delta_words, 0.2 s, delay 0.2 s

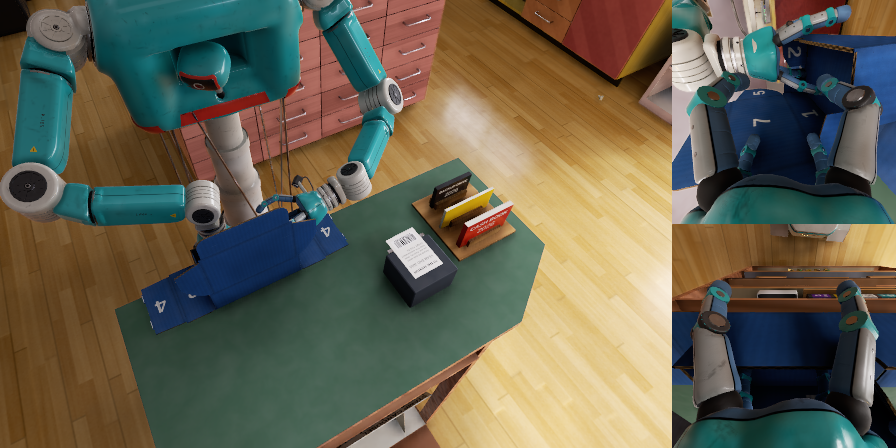R -255 907 547, 1 100 -2, 96 -2 -27, 126, tips 0 -73 123, 73 0 123, 0 73 123, -73 0 123. L -130 816 573, -84 23 -49, -19 72 67, 92, tips 0 52 123, 54 0 123, 0 -54 123, -52 0 124. Base. Camera 918, 1 81 59, 100 -1 0

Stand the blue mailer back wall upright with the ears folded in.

R left 3 up 47 away 2 tipaway 1 tipleft 1t500500500i499500501m500498501r503500501 L left 3 down 11 near 1 tipaway 1 tipleft 1 open 4t500504499i500500500r485500497 B500500500
